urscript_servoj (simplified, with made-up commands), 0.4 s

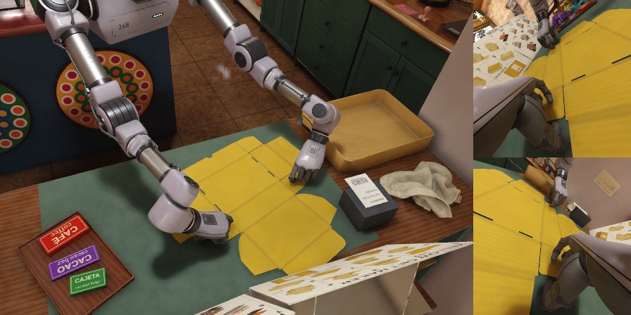R joints 47 3 45 42 -78 -74, 655 -179 -2, 4 8 -100, 37 93 9, 24, tips 17 19 107, 23 73 109, 5 44 74, -11 40 66, -27 37 59. L joints 54 2 31 43 -75 -81, 666 174 -2, 4 -8 -100, -31 95 -9, 23, tips 17 -20 107, 23 -73 109, 5 -43 75, -11 -40 66, -27 -38 60. Torso joints 492. Base. Camera 1069 -534 888, -49 49 -72, 67 74 5
right: servoj([0.8232, 0.0449, 0.7808, 0.7282, -1.3656, -1.2874])
right: rq_move(192)
right: set_thumb([0.017, 0.019, 0.107])
right: set_index([0.023, 0.073, 0.109])
right: set_middle([0.005, 0.044, 0.074])
right: set_ring([-0.011, 0.040, 0.066])
right: set_little([-0.027, 0.037, 0.059])
left: servoj([0.9466, 0.0357, 0.5462, 0.7422, -1.3075, -1.4131])
left: rq_move(194)
left: set_thumb([0.017, -0.020, 0.107])
left: set_index([0.023, -0.073, 0.109])
left: set_middle([0.005, -0.043, 0.075])
left: set_ring([-0.011, -0.040, 0.066])
left: set_little([-0.027, -0.038, 0.060])
set_torso([0.492])
set_base([0.000, 0.000, 0.0000])

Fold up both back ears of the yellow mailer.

right: servoj([0.8110, 0.0455, 0.7851, 0.7319, -1.3629, -1.2928])
right: rq_move(191)
right: set_thumb([0.014, 0.020, 0.110])
right: set_index([0.023, 0.074, 0.111])
right: set_middle([0.005, 0.043, 0.075])
left: servoj([0.9244, 0.0366, 0.5673, 0.7452, -1.3085, -1.4144])
left: rq_move(191)
left: set_thumb([0.013, -0.019, 0.110])
left: set_index([0.023, -0.073, 0.110])
left: set_ring([-0.011, -0.040, 0.067])
set_torso([0.490])
set_base([0.000, 0.000, -0.0004])
